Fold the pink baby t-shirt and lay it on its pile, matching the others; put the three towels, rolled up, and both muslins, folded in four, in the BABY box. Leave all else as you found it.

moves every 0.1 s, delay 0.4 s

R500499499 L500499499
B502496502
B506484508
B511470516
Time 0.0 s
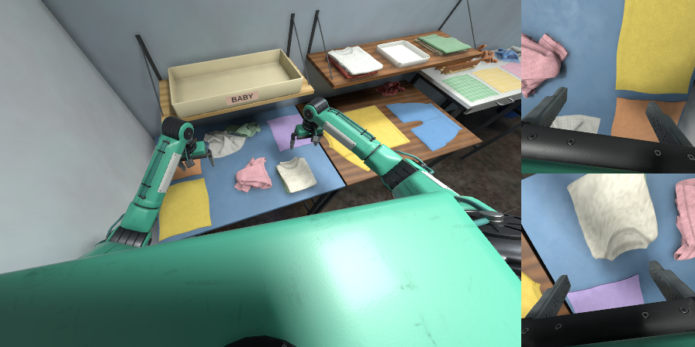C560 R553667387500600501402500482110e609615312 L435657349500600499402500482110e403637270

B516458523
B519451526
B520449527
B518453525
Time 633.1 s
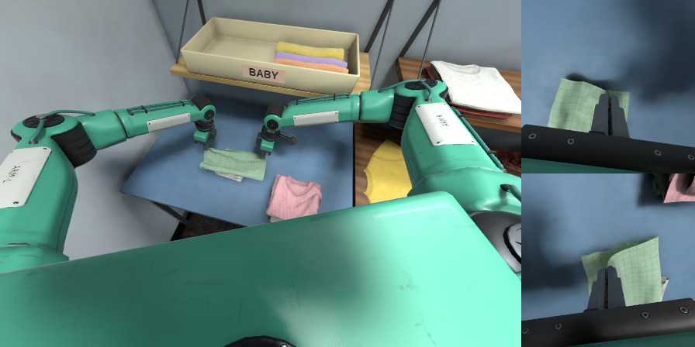C560 R502659365481598495482491402002e596572341 L438660375481598493518510598002e391574313

hold
L500499499
R500500499499500500500 L500500500
R500503501 L501503500498500500500
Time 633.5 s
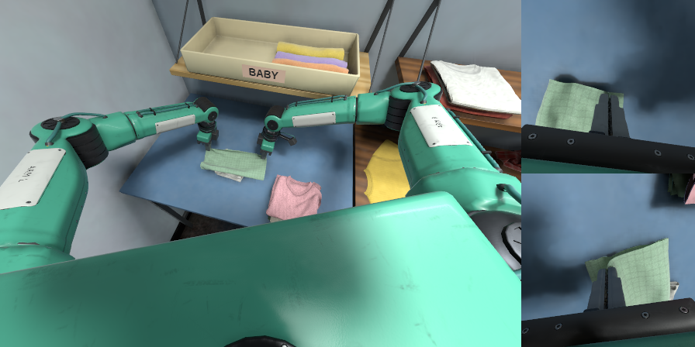C560 R503663367480598494482490402002e595574341 L439664378480598493518511598002e394576314

R500506502499500499500 L501506501496500500500
R500508503498500499500 L501508502496499500500
R500508503498500499500 L501508502496499499500
R501508503498500499500 L501509502496500499500
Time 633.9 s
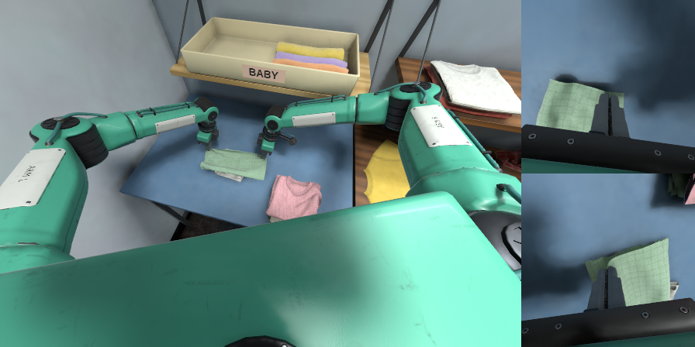C560 R503663368480598493482490402002e594574341 L439664378480598493518511598002e395576314

R501507502 L500507502497500500500
R500504501 L501504501
R500501500
hold
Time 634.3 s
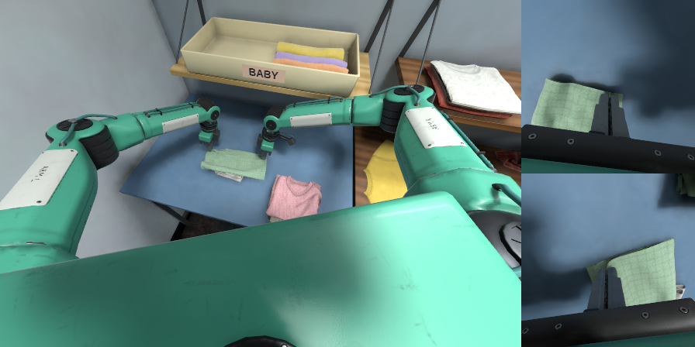C560 R503666369482598490482487402002e592576341 L440668379481597487517517597002e399579315

hold
hold
hold
R500498500499500500516 L500499499500500500516
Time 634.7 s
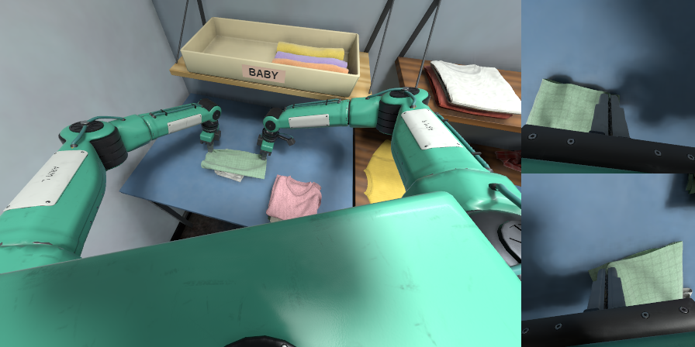C560 R503669370482598489482486403002e591578341 L440670380481597484517520597002e403581316

L500498499
R500499500 L500498500
R500499500
hold
hold
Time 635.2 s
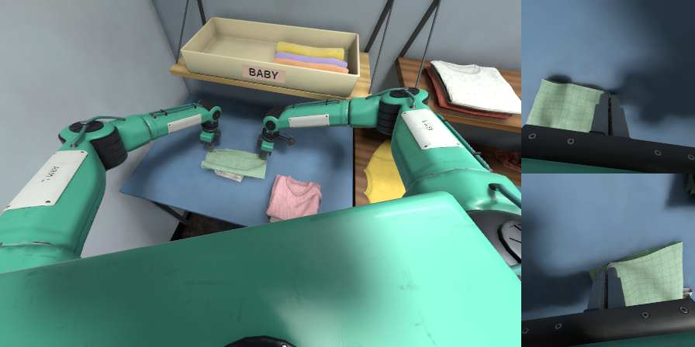C560 R503669370482598489482486403010e591578341 L440670380481597484517519597004e403581316

R502498502504500499500 L501498501505500498500e496496500
R503497505508500497500 L501497504510501497500
R502496505510501497500 L500495504512501497500
R501495503510501498500 L500495504512501496500
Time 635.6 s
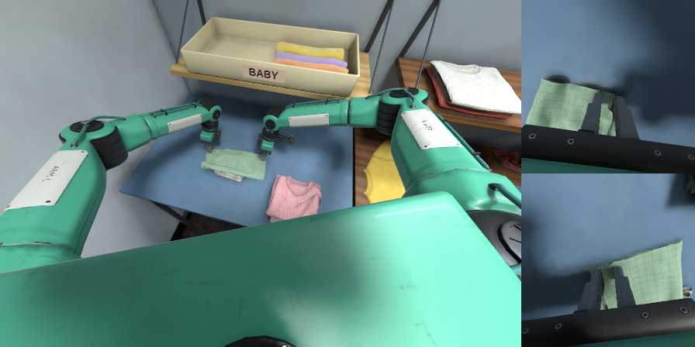C560 R503669371482598488482485403018e591578341 L440670380481597484517520597018e403581316

R502494502510501497500 L500494504512501496500
R502492502510500497500 L500492503512501497500
R500489500510500497500e498489503 L500489502511501497500
R500486498511501497500 L500486502511500497500
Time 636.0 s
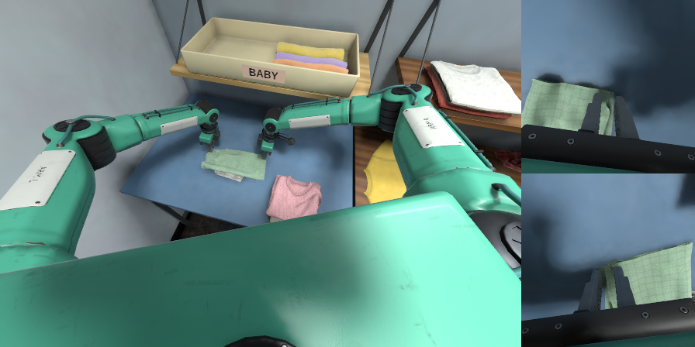C560 R504668373485599500481497402018e591576342 L440669382485599498519505598018e398579315

R499481497511501497500 L499481502511500497500
R500480496510501497500 L499478501510501497500
R500486498507501498500 L500486500506501498500
R500495499 L500495500
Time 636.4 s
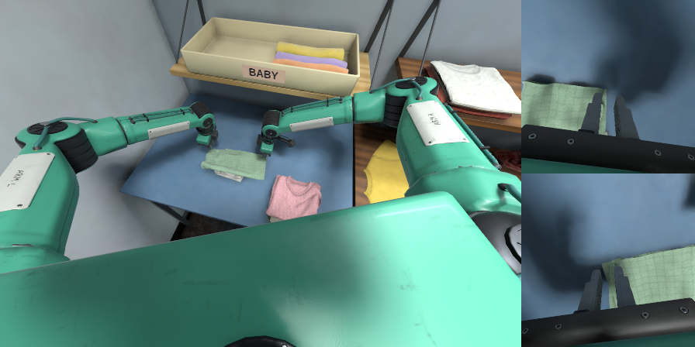C560 R505664374490598515481513403018e592572342 L440665384490598515520487597018e389577311

hold
hold
hold
L500499498
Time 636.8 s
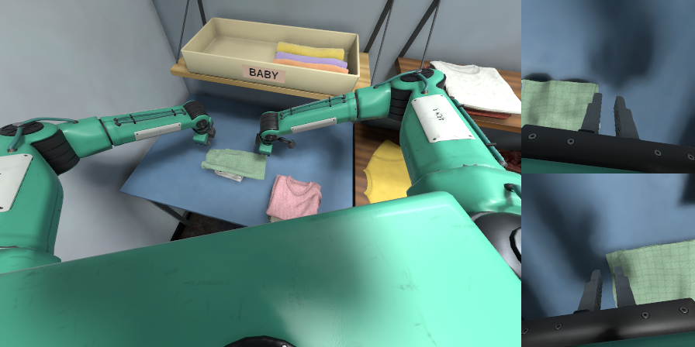C560 R505657373493596527480526405018e592568343 L441659385493596527520475595018e382574308

R500499498
R500499498 L499500498
hold
hold
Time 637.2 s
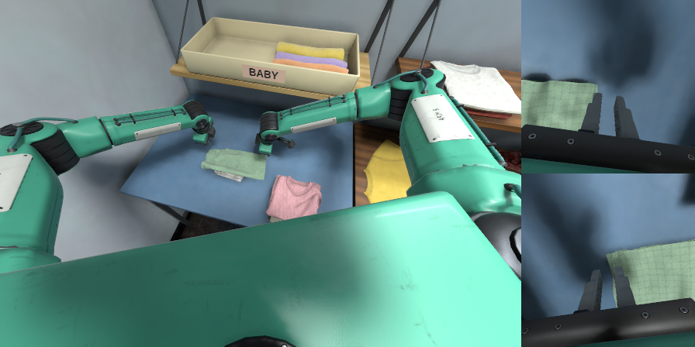C560 R504658373493596527480526405018e592567343 L440659385493596526520475595018e382574307

hold
R492497494501507501514 L500499498499506501512
R483494489502514502500 L500498498497512503500
R479494486502517503500 L500498498495514503500
R479495486502517503500e480508504 L500498498495515502500
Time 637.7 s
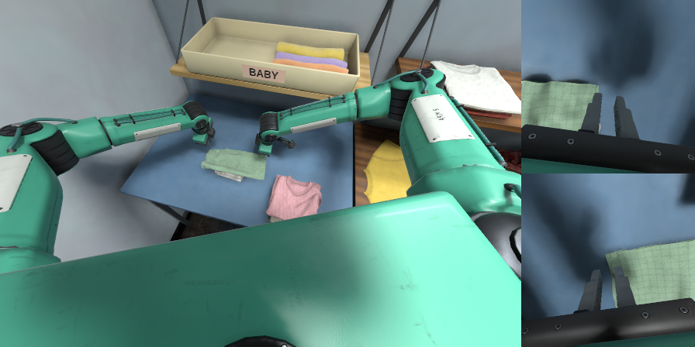C560 R504658373493596527480526405018e592567343 L440659384493596526520475595018e382574307

R479495487502517503500e479507504 L500498498496515502500
R479495489502517503500e477506504 L500498498496514502500
R479497489502516504500 L501499497496514502500
R479497490503515504500 L501499497496514502500
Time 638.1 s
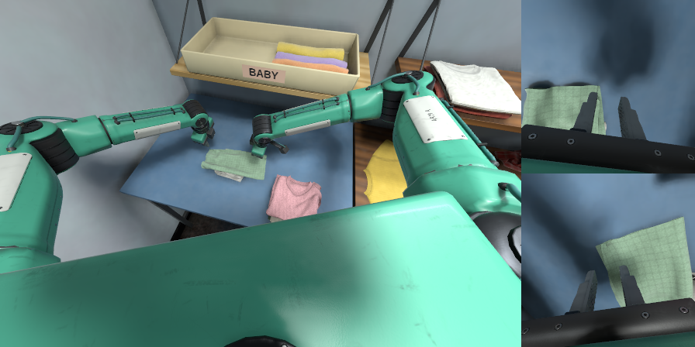C560 R499656369495595530464527411032e587570344 L440659384494597523534480592030e383573308

R479497490503515503500 L500498497496515502500e505498504
R480497491502515503500 L500498497496515501500
R479498493502515504500 L500499497496514501500
R479498494502515504500 L500500497496514501500
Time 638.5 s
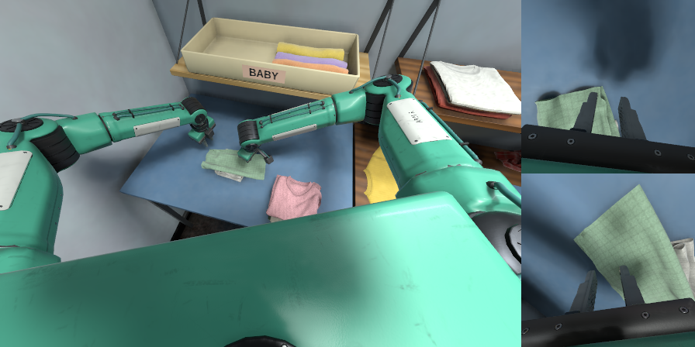C560 R489655364499594533441526424032e578573346 L440659383496598518554487583030e383572308

R479498494502514504500 L501499497496514501500
R479499495502513504500 L501499497496514500500
R479499496502513504500e476507498 L500499497496514500500
R479499496501513504500e475505498 L500499497496514500500
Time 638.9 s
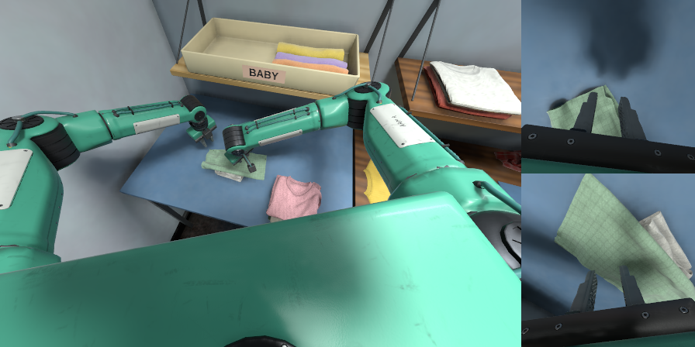C560 R480654361502593537423525441032e568578346 L440659382497599512571493570030e384571309

R479500496501513503500 L500500497496514500500
R478501497502513503500 L500500497497514499500e505499504
R478501498502512504500 L501501496497515499500
R478501498502512504500 L501501497497515499500
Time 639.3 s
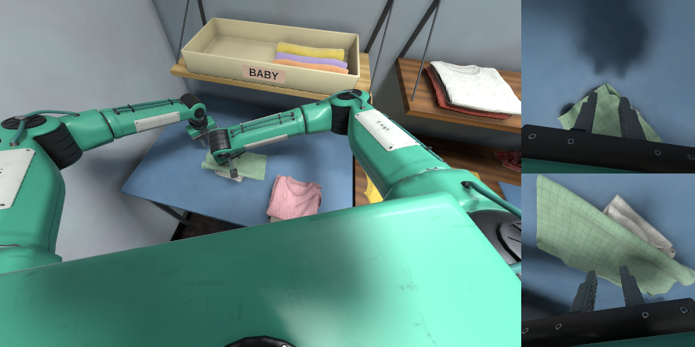C560 R471654359504592538411521459032e558582345 L440659381499600507585498553030e385571310

R478502498502512504500 L501502496496514499500
R477502499502512504500 L501502496496514499500
R477503499501512504500 L501503496497514498500
R477504499501511503500 L500503497497514498500
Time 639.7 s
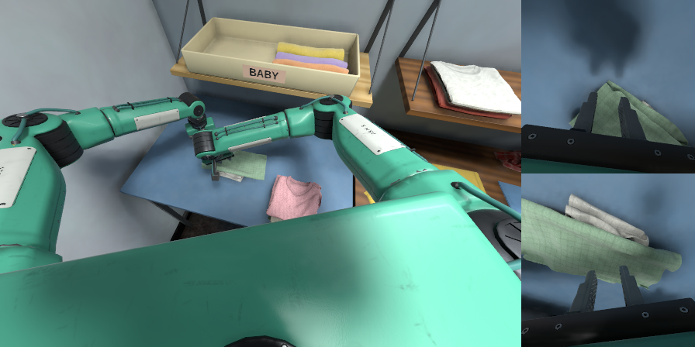C560 R461654358507592539404517477032e548585343 L440659380501600501594499533030e386570310

R477504501502511503500 L500503496497514498500
R476504502502511503500e472502489 L501503496497514498500
R477505502502510503500 L501504496498514498500
R478504502501509503500 L501504496498513497500
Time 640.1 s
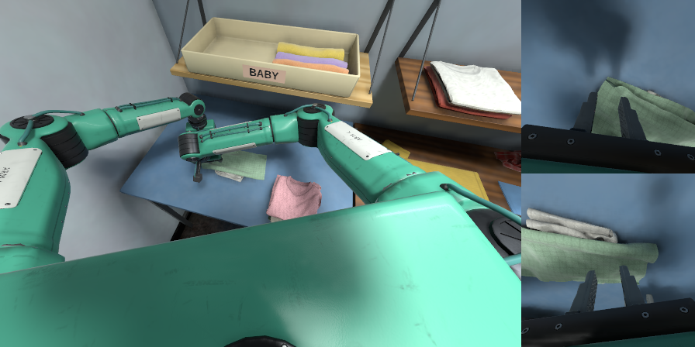C560 R450656358509592539401512496032e537589340 L440661379503600495599498512030e387572311

R487502501501506502500 L501502497498508498500
hold
R502499499500500501500
hold
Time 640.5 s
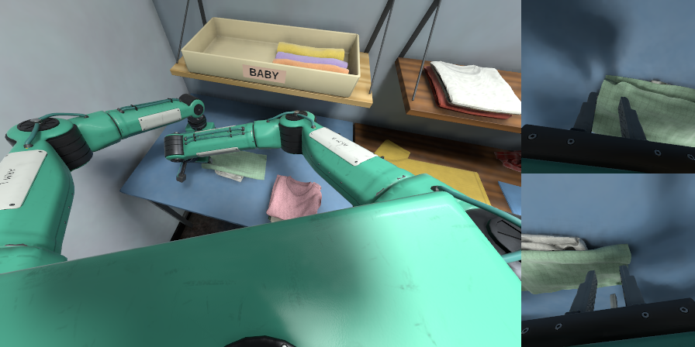C560 R440658359512591539401508513032e525591335 L440663378505599490599494490030e388574311

hold
R500499499
hold
L501498500
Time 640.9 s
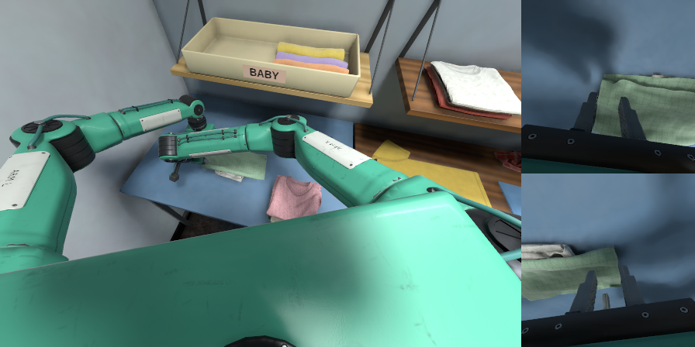C560 R437659360513591539402506518032e521592333 L440664377506599488598492483030e389575311

hold
hold
hold
R501509500 L501506500
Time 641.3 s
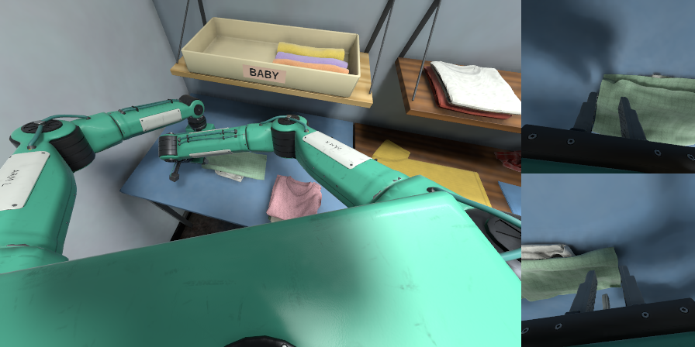C560 R436659359512591539402506518032e521592333 L440663377506599488598492483030e389575311

R501518501 L500513500
R502519501 L499515500e507507501
R502514501 L499511500
R501511500 L501508500
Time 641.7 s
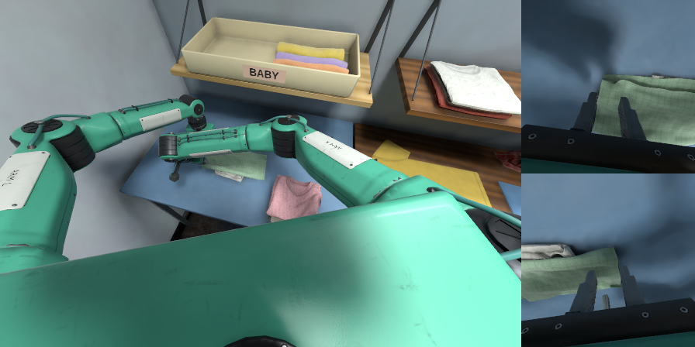C560 R436659360512591539402506518032e521592333 L440663378506599488598492483030e389575311

R501509499 L501507499
R501506499 L500505499
R501504499 L500503499
L501501499
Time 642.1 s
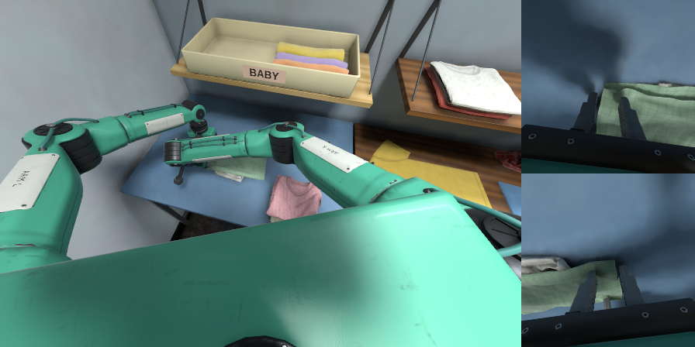C560 R437668360513591539402506518032e520595330 L440670378506599488598492483030e391578311

hold
hold
L502501499500500501500
L502502499501500502500
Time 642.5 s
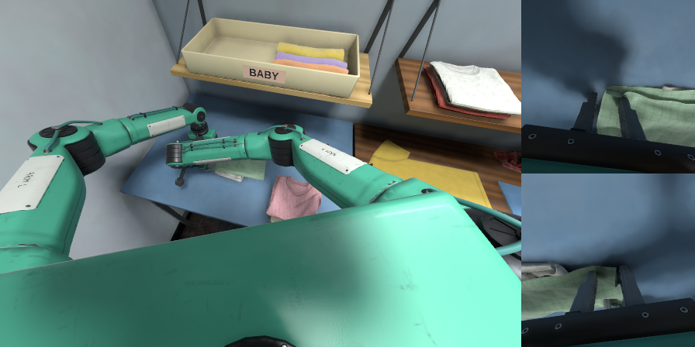C560 R436670361512591539402505518032e519597330 L439672378506599488598492483030e392580312

hold
L502501499
hold
hold
R501502499500500500493 L502501499500501500493
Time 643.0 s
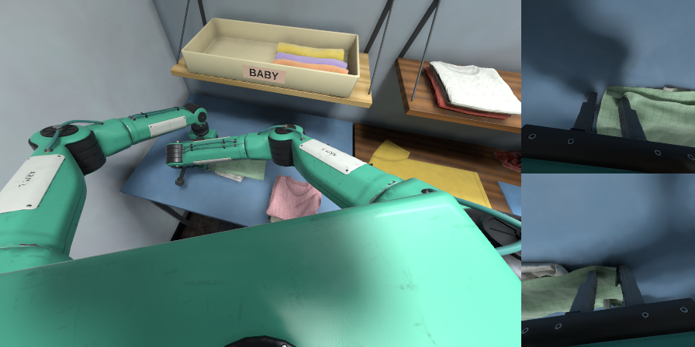C560 R436670361512591539402505518032e519597330 L439672379504599489599495484030e392580312

hold
R502502499500500499493 L502501499499500499493
hold
R502502500499500500493 L501501499500500500494
hold
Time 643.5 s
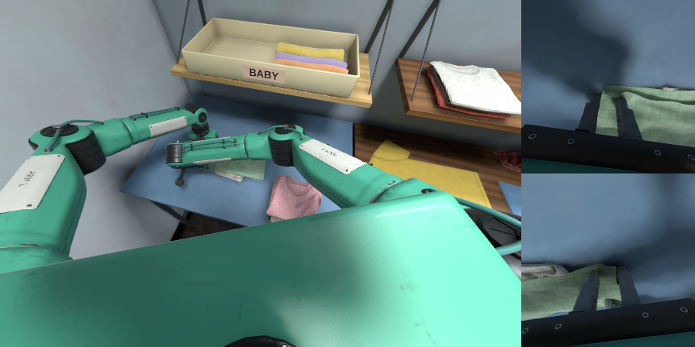C560 R436670361512591539402505518025e520597330 L439672379503599489598495483023e392579312

R502502500500500500495 L501501499500500500497
hold
R502502500500500500497 L501501499500500500497
hold
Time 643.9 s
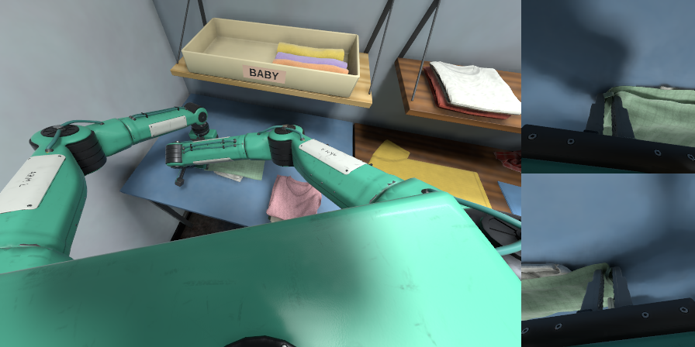C560 R436670361512591539402505518013e519597330 L440672379504599489598494483011e392580312

R502502500500500500497
hold
hold
R502502499500500500504 L501501499500500501504
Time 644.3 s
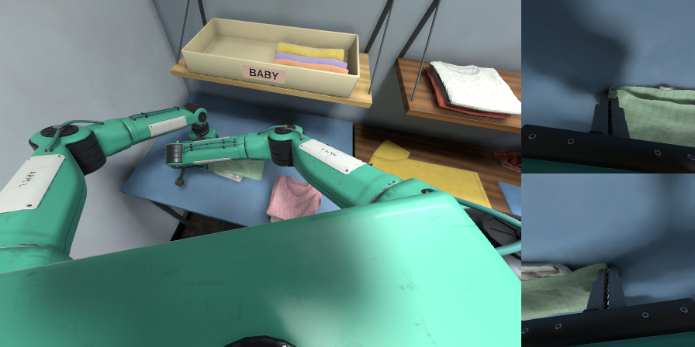C560 R436670361512591539402505518003e519597330 L440672379504599489598494483002e392580312

hold
hold
hold
hold
hold
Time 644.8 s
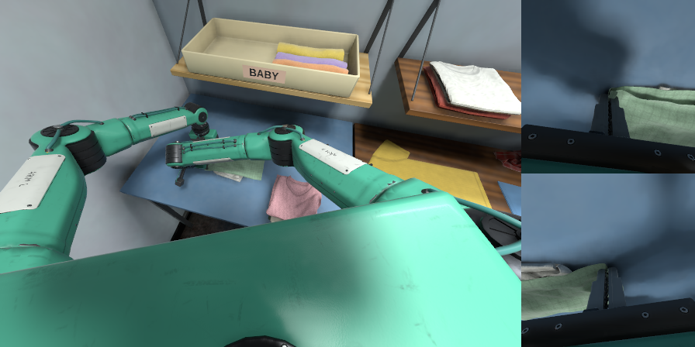C560 R436670361512591539402505518003e519597330 L440672379504599489598495483002e392580312

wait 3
R503493499499500498500 L502492499
R504484499499501497500 L503483499
R504479499499501498500e499488506 L504478499501500501500
R506478498499500498500 L505479498
R508479497 L507480497
R509480498 L509480498e501488503
R511481498 L511482497
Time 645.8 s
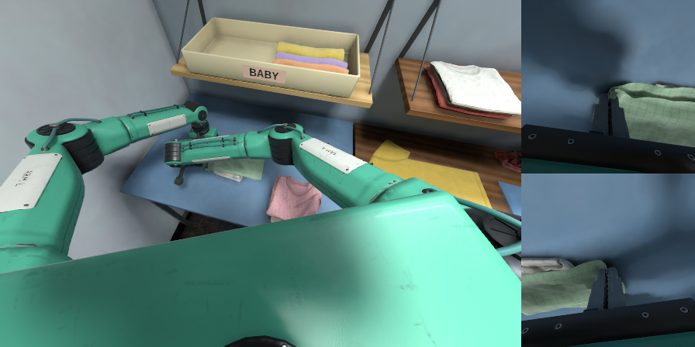C560 R437667360514591539402508518002e520596330 L440669378503599489598495483002e391578312

R512483497 L512484497
R508489498 L508490498
L503496499
L500499499
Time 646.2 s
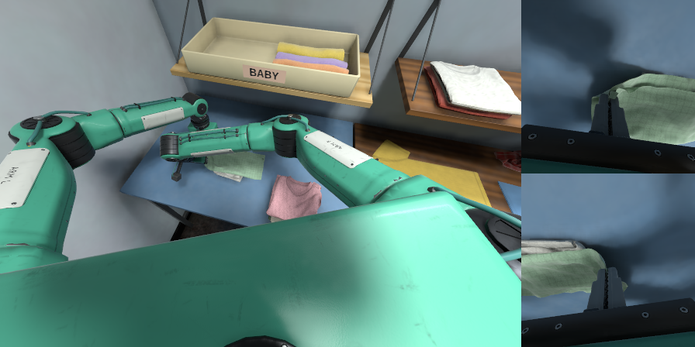C560 R440658359516591538402509518002e523591334 L443660378503599490598496483002e390572312

hold
hold
hold
R502499499
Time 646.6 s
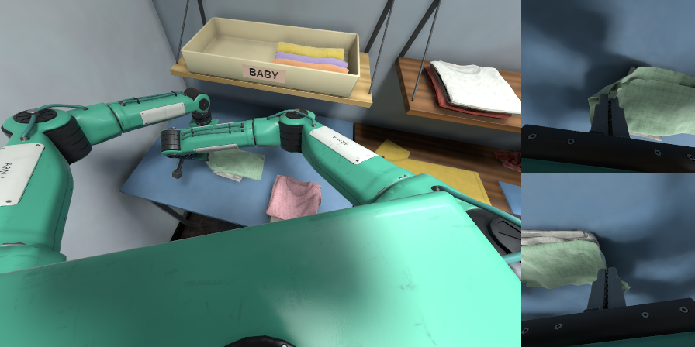C560 R442653359516591538402509518002e526589336 L446656377503599490598496483002e390570313

L502499499
R502499500
hold
hold
hold
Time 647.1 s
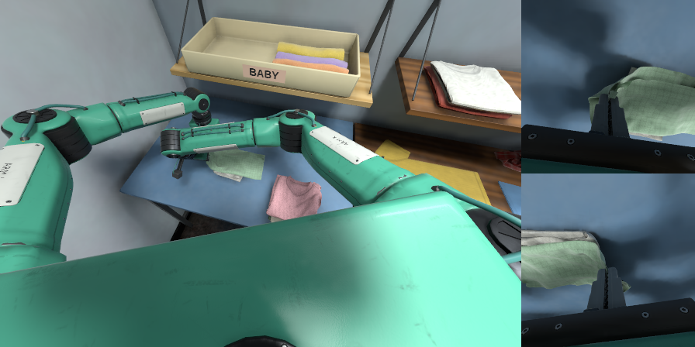C560 R443653359516591538402510518002e526589336 L446656377503599490598496483002e390570313

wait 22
R510489497 L510489498
R519479495500500501500e520490511 L519480496501500501500
R523476495 L523479495501500502500
R523480496500500501500 L522484494
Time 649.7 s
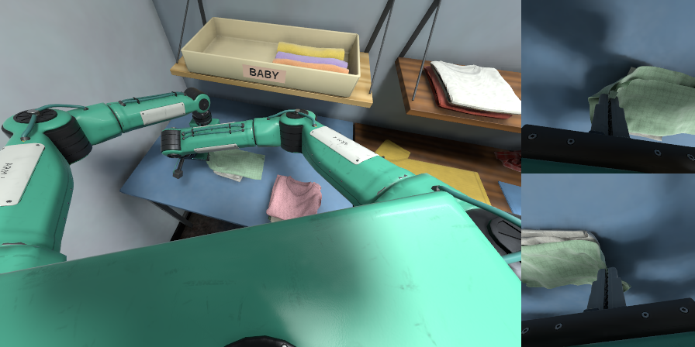C560 R443653359516591538402510518002e526589336 L446656377503599490598496483002e390570313

R522486496500500501500 L521487495500501501500
R521489496501500501500 L521490496500500501500
R521490495501500501500 L522492495500500502500
R522491495500500501500 L522493494
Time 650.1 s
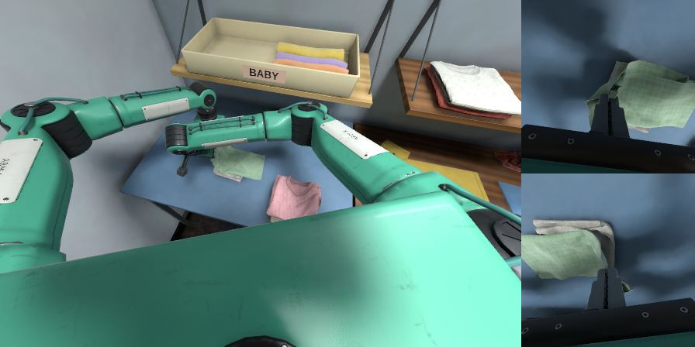C560 R450646357515591538402508518002e533587340 L453649376501600491599497483002e392567314

R522493495500500501500 L521495495501500501500e516496508
R521496495500500501500 L521497496501500501500
R521499495501500502500 L521498495500500502500
R521501496e522500502 L520500495500500502500
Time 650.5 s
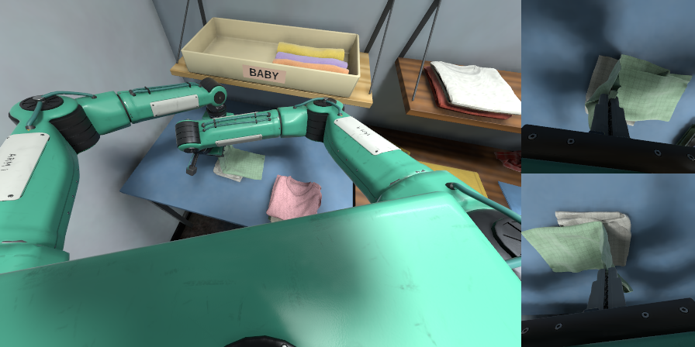C560 R459641356513591539402506518002e543585342 L462645374499600491599500483002e397565317

R521503496500500501500e521499502 L520502495
R521504495500500501500 L521503495501500501500
R521506494500500501500 L521504495501500502500
R521507495500500501500 L521505495
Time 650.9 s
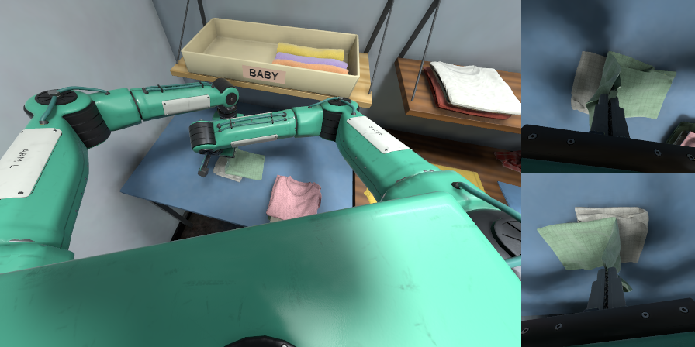C560 R468640354510591540402503518002e553586344 L471645372497600491598502483002e402564320

R523511495500500501500 L523508495501500501500
R524515495500500501500 L523511495501500501500
R523517495501499501500 L523515494
R521519495501499501500 L521516495500500501500e523509503
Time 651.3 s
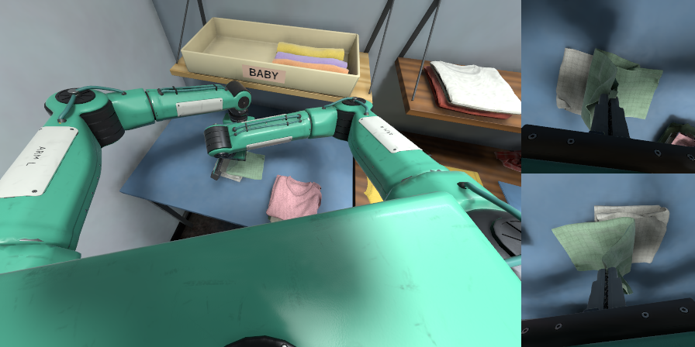C560 R477643352509591540402502518002e563586344 L480646370494600492598504483002e409565322

R518520495500500501500 L517517496
R515519496500500501500e516506495 L514517497501500501500
R511519496500500501500e512506495 L511518497501500501500
R508516497500500501500e509506495 L508516497501500501500
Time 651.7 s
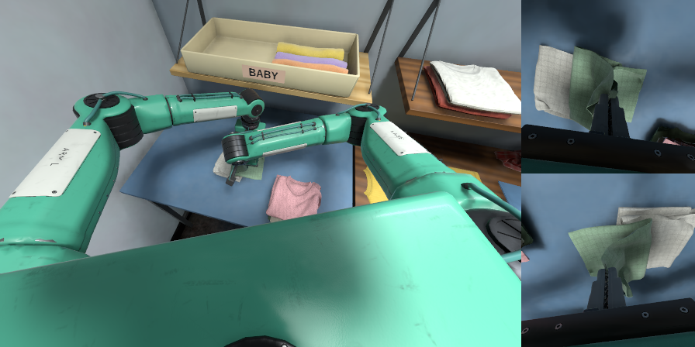C560 R487650350507591540401500517002e573590342 L490652368493600493598506483002e418569323

R505510498e506504497 L504509497
L501502499
R499499499
hold
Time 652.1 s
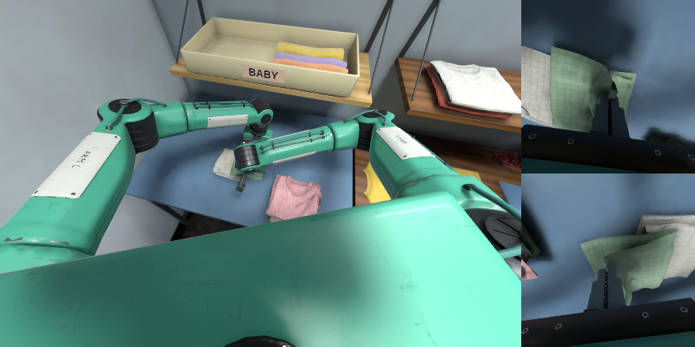C560 R493658349505591540401499517002e580593339 L496660367491599493598507483002e425573324

hold
hold
R499499499 L498499499
R498499499
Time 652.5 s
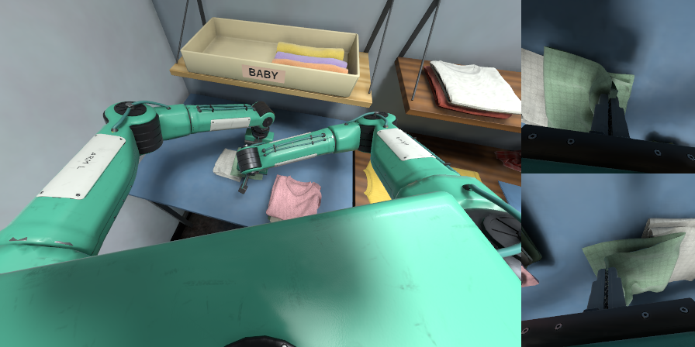C560 R494660349505591540401498517002e582594338 L497662367491599494598508483002e427574324

hold
hold
hold
hold
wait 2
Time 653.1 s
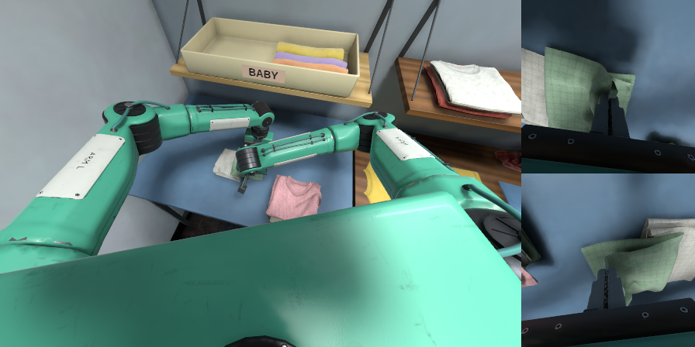C560 R494660349505591540401498517002e581594338 L496662367491599494598508483002e427574324

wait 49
R501504498 L501504498500500502500
R504509496 L503509496501500503500
R505511495500500499500 L505512496501500503500
R505510495500500498500 L505511496501500503500
R504510495 L505511496501501503500
R504509495500501499500 L504510496501501503500
R503505496 L502506498
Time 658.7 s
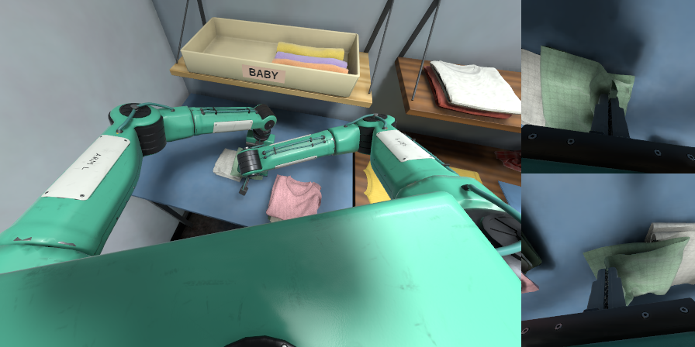C560 R495663348505591540401498517002e582595338 L497664367488599494598511483002e429576324

R500501498500500499500
hold
R499499499
hold
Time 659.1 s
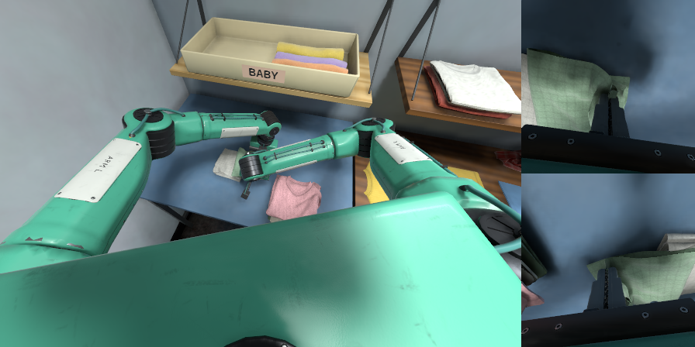C560 R497667347508591540402501518002e582597336 L499669365484599495597515482002e434578323

hold
R500499499500500500514 L500499498500500500514
R501499499 L501499498
R501499498
R501499498 L501499499
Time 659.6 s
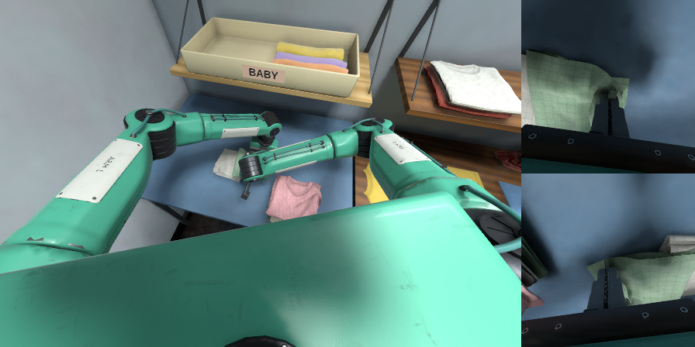C560 R497667347508591540402501517002e582598336 L499670366484599495597515482002e435579323

L501499499
hold
hold
hold
